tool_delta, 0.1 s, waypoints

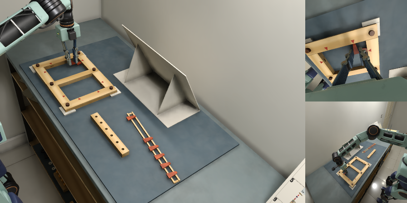R -300 932 1261, 7 99 -9, 79 0 61, 20. Base. Camera 974, 7 68 73, 99 -10 0

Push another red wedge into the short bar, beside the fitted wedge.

R504501501500500500498 B501500500
